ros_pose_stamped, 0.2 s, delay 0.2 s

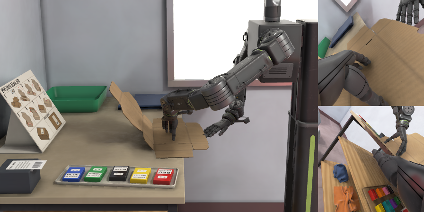R 250 -120 725, 26 27 -93, 64 67 37, 24, tips 47 87 62, 22 121 81, 4 127 88, -15 122 82, -34 103 71. L 458 28 812, 1 -2 -100, -8 100 -2, 81, tips 12 11 103, 18 -89 104, 7 -91 104, -11 -90 102, -24 -88 86. Base. Camera 437 1910 1425, 4 -97 -25, -100 -4 -2
right_pose: {position: {x: 0.2503, y: -0.1203, z: 0.7255}, orientation: {x: 0.368, y: 0.910, z: 0.177, w: 0.070}}
right_gripper: {position: 0.0241}
right_thumb: {thumb_x: 0.0468, thumb_y: 0.0873, thumb_z: 0.0624}
right_index: {index_x: 0.0224, index_y: 0.1209, index_z: 0.0810}
right_middle: {middle_x: 0.0037, middle_y: 0.1270, middle_z: 0.0883}
right_ring: {ring_x: -0.0147, ring_y: 0.1220, ring_z: 0.0817}
right_little: {little_x: -0.0338, little_y: 0.1030, little_z: 0.0715}
left_pose: {position: {x: 0.4582, y: 0.0280, z: 0.8117}, orientation: {x: -0.040, y: 0.999, z: -0.010, w: 0.006}}
left_gripper: {position: 0.0806}
left_thumb: {thumb_x: 0.0121, thumb_y: 0.0110, thumb_z: 0.1027}
left_index: {index_x: 0.0179, index_y: -0.0886, index_z: 0.1040}
left_middle: {middle_x: 0.0073, middle_y: -0.0910, middle_z: 0.1035}
left_ring: {ring_x: -0.0109, ring_y: -0.0904, ring_z: 0.1018}
left_little: {little_x: -0.0240, little_y: -0.0882, little_z: 0.0856}
base: {forward: 0.0000, left: 0.0000, turn_left: 0.000}

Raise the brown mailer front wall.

right_pose: {position: {x: 0.2838, y: -0.0848, z: 0.7332}, orientation: {x: 0.364, y: 0.912, z: 0.178, w: 0.070}}
right_thumb: {thumb_x: 0.0479, thumb_y: 0.0872, thumb_z: 0.0627}
right_middle: {middle_x: 0.0033, middle_y: 0.1289, middle_z: 0.0854}
right_ring: {ring_x: -0.0148, ring_y: 0.1214, ring_z: 0.0820}
right_little: {little_x: -0.0336, little_y: 0.1028, little_z: 0.0723}
left_pose: {position: {x: 0.4596, y: 0.0312, z: 0.7994}, orientation: {x: -0.044, y: 0.999, z: -0.004, w: 0.003}}
left_thumb: {thumb_x: 0.0133, thumb_y: 0.0100, thumb_z: 0.1027}
left_index: {index_x: 0.0179, index_y: -0.0895, index_z: 0.1045}
left_middle: {middle_x: 0.0013, middle_y: -0.0880, middle_z: 0.1065}
left_ring: {ring_x: -0.0116, ring_y: -0.0898, ring_z: 0.1023}
left_little: {little_x: -0.0239, little_y: -0.0882, little_z: 0.0857}
base: {forward: 0.0002, left: 0.0000, turn_left: 0.000}
